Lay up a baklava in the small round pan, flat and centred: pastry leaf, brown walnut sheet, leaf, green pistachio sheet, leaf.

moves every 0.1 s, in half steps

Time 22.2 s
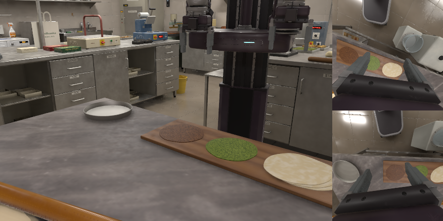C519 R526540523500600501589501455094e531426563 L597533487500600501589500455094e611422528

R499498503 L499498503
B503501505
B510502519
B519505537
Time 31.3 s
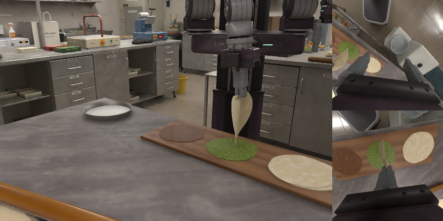C519 R549561449508599493578490439003e540449496 L625533472499600501599501484094e626422515

R392498589502498501500
R392500587
R389500585
R385500574502498501500
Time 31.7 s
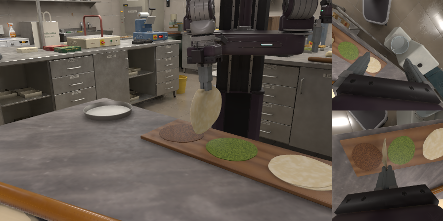C519 R527561466508599493579489439003e526442504 L625533472499600501599501484094e626422515

R380500565
R378500557501498504500
R377500553
R381500559
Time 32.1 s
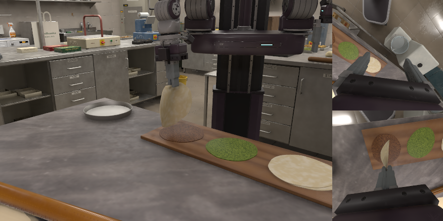C519 R502561478508599493580489440003e511441511 L625533472500600501599501484094e626422515

R384500564503498503500
R390500571
R398500579
R414498594500498502500
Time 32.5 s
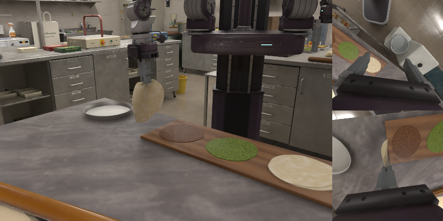C519 R480561492508599494580490441003e497442519 L625533472500600501599501484094e626422515

R427498605
R439498612503498503500
R445500611
R446500598
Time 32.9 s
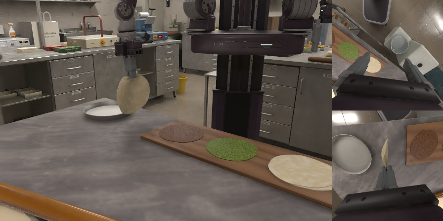C519 R466561513508599494581490442003e489441533 L625533472500600501599501484094e626422515

R448500579
R458498554502498501500
R471498532
R485498516
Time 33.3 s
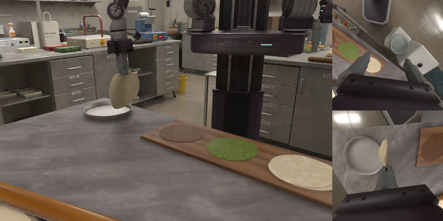C519 R457561525508600494581490443003e484442540 L625533472500600501599500484094e626422515

R494498508
hold
R500498502
hold
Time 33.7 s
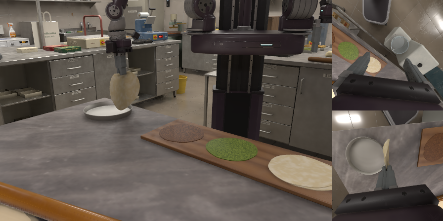C519 R456561526508600495581491443003e484443540 L625533472500600501599500484094e626422515

hold
hold
hold
R504498501
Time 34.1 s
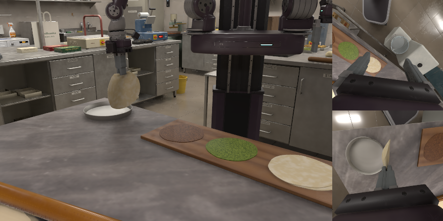C519 R456561526508600495581491443003e484443540 L625533472500600501599500484094e626422515

R506498500
hold
hold
hold
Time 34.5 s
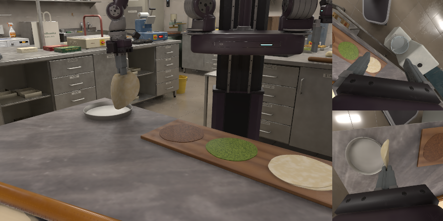C519 R457561526507600495581491443003e484442540 L625533472500600501599500484094e626422515

hold
R500526508
R496554517
R484562527
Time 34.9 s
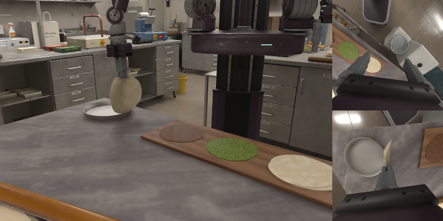C519 R456567527508600494581490443003e480447540 L625533472500600501599500484094e626422515

R473556532
R457552535
R447550542
R441550546
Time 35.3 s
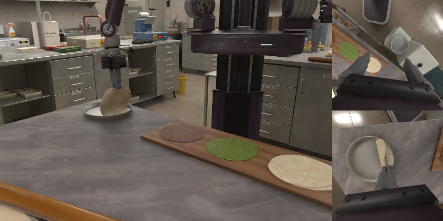C519 R449577533508599494581490443003e471457544 L625533472500600501599500484094e626422515

R441552546
R445550543
R451548537
R455546534
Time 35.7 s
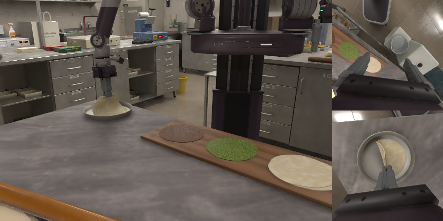C519 R436590543508599494581490443003e463470549 L625533472500600501599500484094e626422515

R460546531
R464544528
R471540524
R478530518
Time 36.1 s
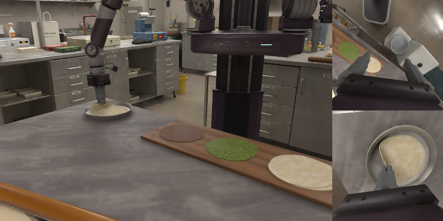C519 R428599548508599494581490443003e459482553 L625533472500600501599500484094e626422515

R486522512
R493512506
R497504503
R500500502
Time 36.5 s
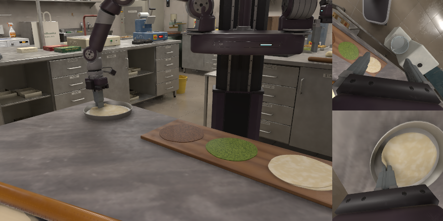C519 R426603550508600494581490443003e457486554 L625533472500600501599500484094e626422515

hold
hold
R500498502500500500513
hold
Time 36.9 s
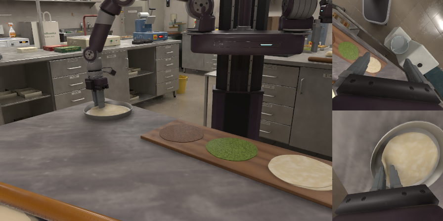C519 R426603550508600494581490443016e457486554 L625533472500600501599500484094e626422515

hold
hold
R504486499
R504468499
R514444488502510500515
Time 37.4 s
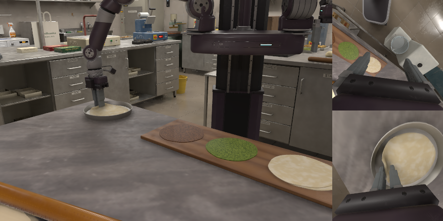C519 R426600550508600494581490443016e458483554 L625533472500600501599500484094e626422515

R530424470502526501500
R546424445502538501509
R562442425504544499500
R567466407503546497500
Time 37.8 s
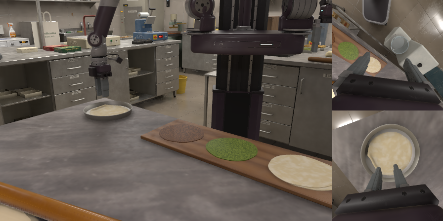C519 R434586540505600496565493425033e464467547 L625533472500600501599500484094e626422515

R563486396501546498500
R559498390501546498500
R557502389502546500500
R559502390502546500500
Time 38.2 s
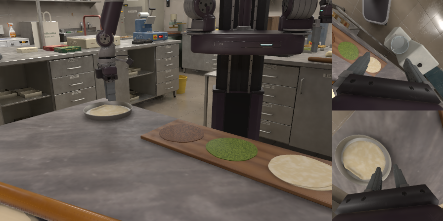C519 R446585518504600497537496407033e471464531 L625533472500600501599500484094e626422515

R564500391502546500500
R571500396502546500500
R578500400501546498500
R584500407501548498500
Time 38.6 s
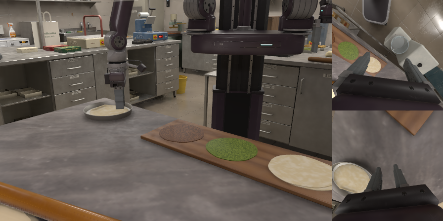C519 R460585496502600499504499400033e480464514 L625533472500600501599500484094e626422515

R590500414502546500500
R598502424502546500500
R608504436502546500500
R610516446501546498500
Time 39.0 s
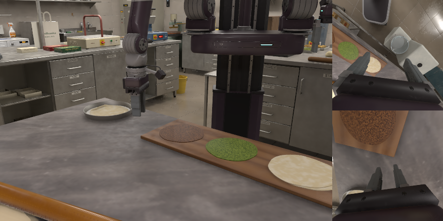C519 R479586480502600501471502404033e494464501 L625533472500600501599500484094e626422515

R605532449501546498500
R590544455501542498500
R569550462502536500500
R546546470502526500500
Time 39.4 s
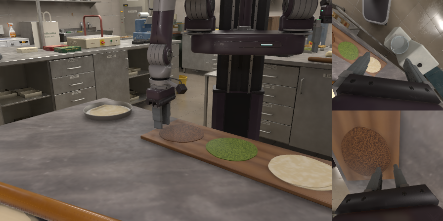C519 R497594470502600503444504417033e506471491 L625533472500600501599500484094e626422515

R528532481500518498500
R516518488498510499500
R507508496
R504504499500502500500
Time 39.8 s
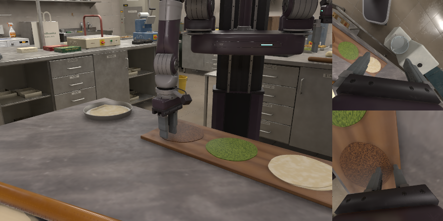C519 R501599467502600503437504422033e508476489 L625533472500600501599500484094e626422515

hold
hold
hold
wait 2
R499498502
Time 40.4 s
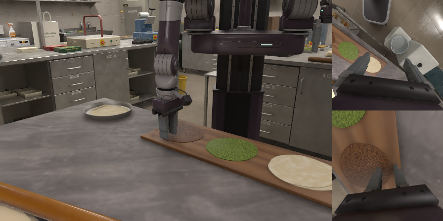C519 R501600467503600503437504423033e508477488 L625533472500600501599500484094e626422515

hold
hold
hold
R502502501
R504510501
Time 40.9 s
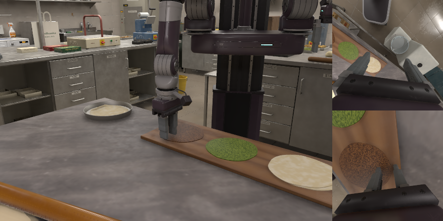C519 R501600467503600503437504423033e508477488 L625533472500600501599500484094e626422515

R506516500
R504518499
R502514500
R500512502
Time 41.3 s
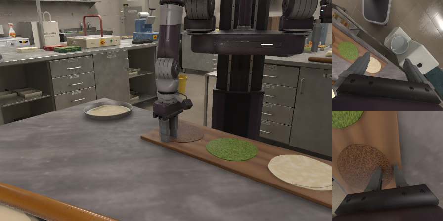C519 R502602467503600504437505423034e508480488 L625533472500600501599500484094e626422515

R500510502
R500508502
R500506502
hold
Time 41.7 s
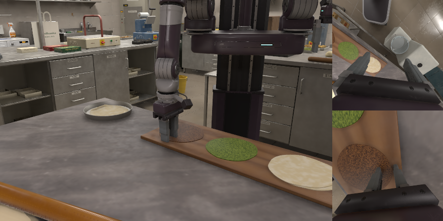C519 R502602467503600504437505423034e508480488 L625533472500600501599500484094e626422515

hold
hold
R500506502498500500466
hold
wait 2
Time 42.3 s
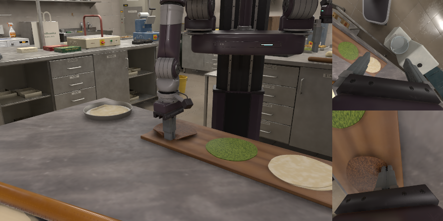C519 R502602467503600504437505423004e508479488 L625533472500600501599501484094e626422515

hold
hold
R498482500
R498464500
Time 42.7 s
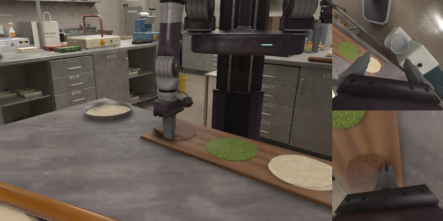C519 R502601467503600503437504423004e509478488 L625533472500600501599501484094e626422515

R496446501
R495432505
R496418509
R495412514
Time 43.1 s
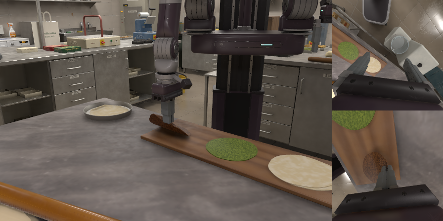C519 R501586467502600502437503423004e509466492 L625533472500600501599500484094e626422515

R489402523
R482398535
R464408561
R442426582502502500500
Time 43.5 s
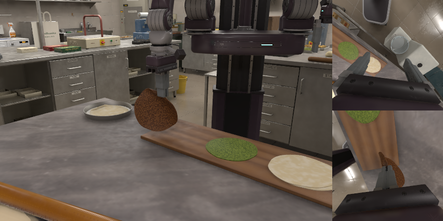C519 R495566476503600502437503423004e509449503 L625533471500600501599501484094e626422515

R420456592
R403482592
R399496591
R401498593
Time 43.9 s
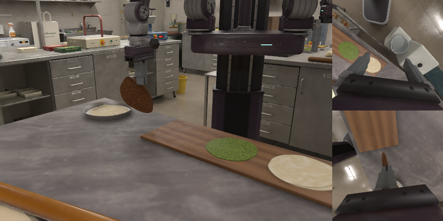C519 R476562495504600502436504423004e498443516 L625533472500600501599501484094e626422515

R409500599503500503500
R417498605
R429498611
R442498615
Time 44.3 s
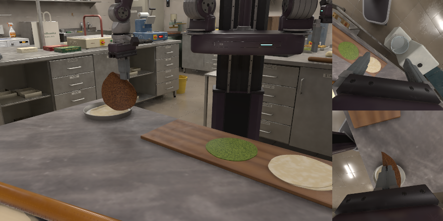C519 R459563516504600502436504423004e487443529 L625533472500600501599501484094e626422515

R464500620
R484498626
R500498626502502501500
R508498624504502501500
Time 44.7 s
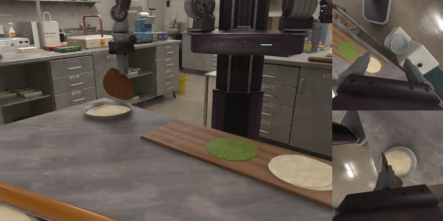C519 R456563541503600502436503424004e483442544 L625533472500600501599500484094e626422515

R503498611
R494498592
R487498565
R487500540
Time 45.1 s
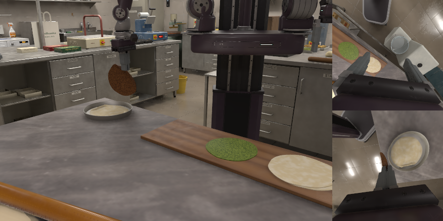C519 R455563558503600503435504424004e482441556 L625533472500600501599500484094e626422515

R493500520
R498498509
R501496504
hold
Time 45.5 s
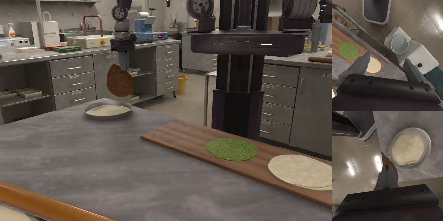C519 R454563559503600503436504424004e481442557 L625533472500600501599500484094e626422515

hold
hold
hold
hold
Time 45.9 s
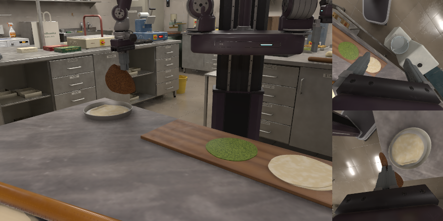C519 R454563560503600503436504424004e481442557 L625533472500600501599500484094e626422515

R502498500
hold
R504498499
hold
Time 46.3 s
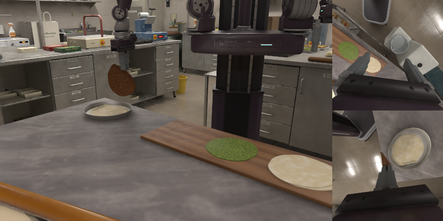C519 R454563559503600503436504424004e481442557 L625533472500600501599500484094e626422515

R502498500
R500500500
R494520493
R487546483
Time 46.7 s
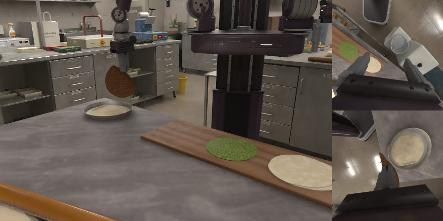C519 R454564559503600503436505424004e480443557 L625533472500600501599500484094e626422515

R479558472
R471556466
R465552457
R458550449
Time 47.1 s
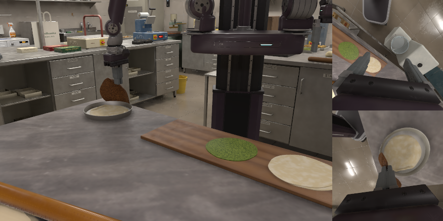C519 R448576552504600504435505424004e471454552 L625533472500600501599500484094e626422515

R455550443
R454552441
R459544451
R468534461
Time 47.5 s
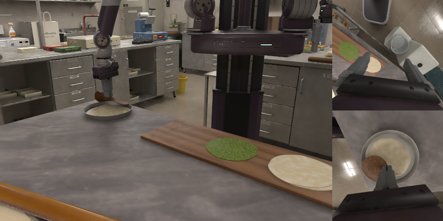C519 R437588540504600504435506424004e465466544 L625533472500600501599500484094e626422515

R473534466
R472540464
R471544466
R474542469
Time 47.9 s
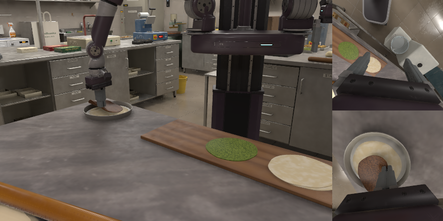C519 R431597532504600504436505424004e462477539 L625533472500600501599500484094e626422515

R482532476
R488522484
R494514491
R497508497
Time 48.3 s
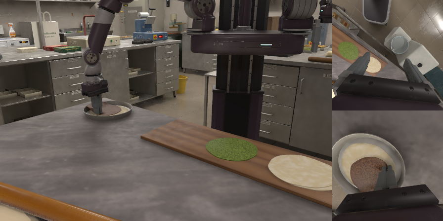C519 R429602529503600504436505424004e460484536 L625533472500600501599500484094e626422515

hold
hold
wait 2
R502498500498500500512
hold
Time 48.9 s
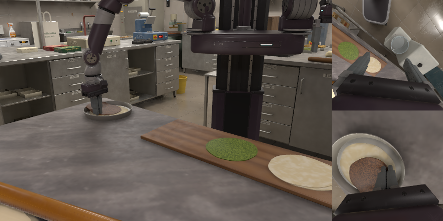C519 R428603529503600503436504424016e460484536 L625533472500600501599500484094e626422515

R502498501
hold
R502490501
R506470500
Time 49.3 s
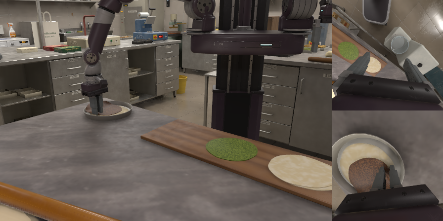C519 R428601529503600503435504424016e460484536 L625533472500600501599500484094e626422515

R515446492500496500514
R537424474500484500500
R565420453498474500500
R588442431498468499500
